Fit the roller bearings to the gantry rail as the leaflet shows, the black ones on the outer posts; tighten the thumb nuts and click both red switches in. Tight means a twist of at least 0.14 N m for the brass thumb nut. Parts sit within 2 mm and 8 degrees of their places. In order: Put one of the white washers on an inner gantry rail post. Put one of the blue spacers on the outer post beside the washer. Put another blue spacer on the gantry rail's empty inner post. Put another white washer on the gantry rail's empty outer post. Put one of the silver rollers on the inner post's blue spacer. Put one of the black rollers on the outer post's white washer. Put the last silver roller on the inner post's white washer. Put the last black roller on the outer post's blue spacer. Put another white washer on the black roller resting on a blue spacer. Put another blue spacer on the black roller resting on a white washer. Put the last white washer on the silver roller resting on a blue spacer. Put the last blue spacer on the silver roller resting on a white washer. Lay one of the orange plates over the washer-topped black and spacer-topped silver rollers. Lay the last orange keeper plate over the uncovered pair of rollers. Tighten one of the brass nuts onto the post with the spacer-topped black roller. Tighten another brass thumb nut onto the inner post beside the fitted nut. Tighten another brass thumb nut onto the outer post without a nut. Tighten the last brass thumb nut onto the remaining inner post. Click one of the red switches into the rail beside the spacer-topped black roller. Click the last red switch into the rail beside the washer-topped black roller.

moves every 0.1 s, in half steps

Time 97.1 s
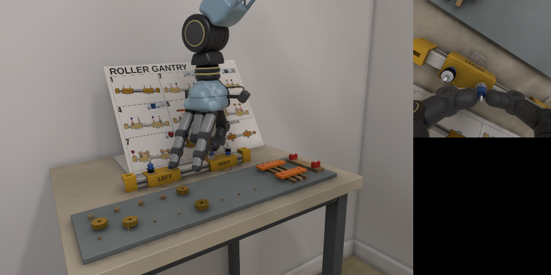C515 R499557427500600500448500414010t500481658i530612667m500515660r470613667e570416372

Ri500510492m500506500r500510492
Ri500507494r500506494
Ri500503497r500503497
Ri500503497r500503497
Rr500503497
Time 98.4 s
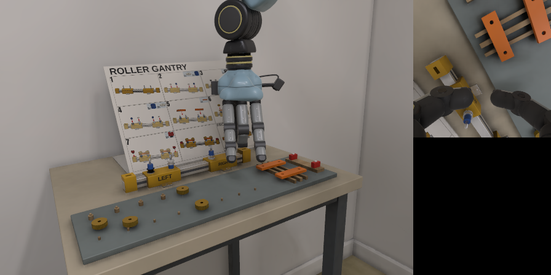C515 R519552421499600500507500400021t500477658i530617664m500521660r470618663e586403376

R580516477499434499500r500505496
R579518478500436500500i500505496r500505496
R564522481499448501500i500505496r500504496
R537526487497468500500i500505496
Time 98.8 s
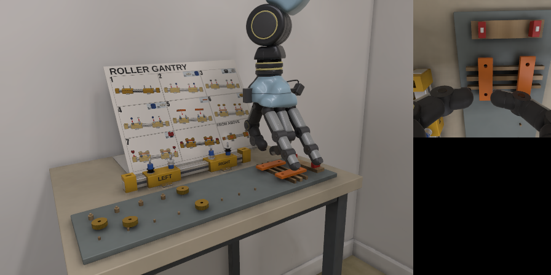C515 R534556417499600500547500412021t500477658i530621660m500521660r470622659e597399380

R516522493499486499500i500504496r500503497
Rr500503497
R501502499500500500500
R501500501500500500500
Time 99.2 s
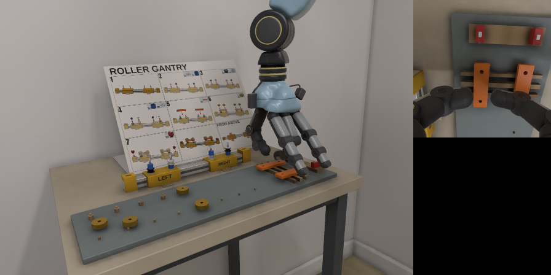C515 R535558417500600500550500414021t500477658i530624657m500521660r470621661e598400382

hold
R500506500r500503497
R499516499
R500524500
